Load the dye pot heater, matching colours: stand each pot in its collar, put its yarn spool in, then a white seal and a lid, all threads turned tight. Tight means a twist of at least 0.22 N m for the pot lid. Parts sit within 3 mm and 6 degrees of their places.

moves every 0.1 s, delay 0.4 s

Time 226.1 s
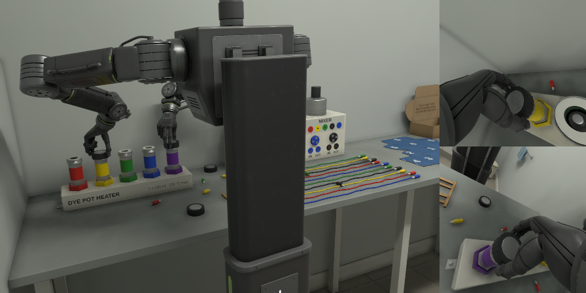C516 R449587587500600500481500402063t513502604i520577605m506577605r492534555l482533550e518523588 L388588562500600500593500463063t513498605i520423605m505423605r492466555l482467550e382514488

R502499499500515500500t501511500i499497500m500498499r500500498l500500498 L501500499500515500500t500489499i499503500m500503499r500500498l500500498
R502499499500521500500t502519499i499494500m499495499e519496508 L502500499500521500500t500482499i499506500m500506499
R502500499500535500500i499492500m499493499r500500497l501500498 L502499499500537500500i499507500m500508499r500500497
R502500499500548501500t503519498i499489500m500490499l501500498e538485515 L501499499500552500500t499480498i499510500m500510499l501500498
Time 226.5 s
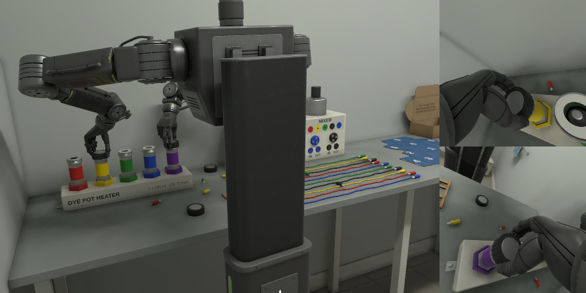C516 R449587587500600500474500403053t512505605i521571605m506572606r492534555l482533550e519523589 L388588562499600500590501456053t513495605i520429605m505429605r492466555l482467550e382514487

R502500499500555501500r499500498 L501500498500562500500r500500498
R502499499500556501500r499500498l500500498 L501500498500563499500t499481498m501511499r500500498l501500498
R502499499499545501500r500500498l500500498e512465506 L500499499501552500500t499482498i499511499r500500498l500500498e499489491
R502499499499531502500 L500499500502536500500
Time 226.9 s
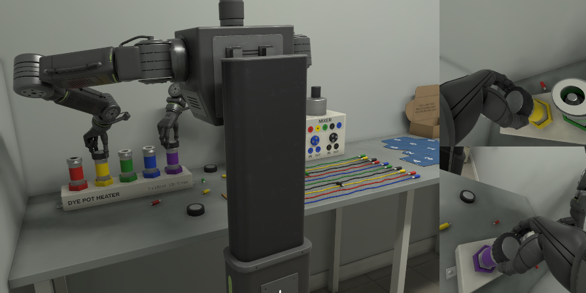C516 R449588587501600501447501415053t512508605i520573605m505573605r492534553l483533548e526522592 L388588562500600500572500431052t514493605i520428605m505428605r492466553l482467548e381514482

R502499499499520501500r500500498l500500498 L500499500501522500500m500512498r500500498l500500498
R501499499500515500500 L501499500500516500500
R501499499500513500500 L501499500500514500500
R501499499500512500500r500501498l500501499 L501499499500514500500m500510498r500499498l500499499
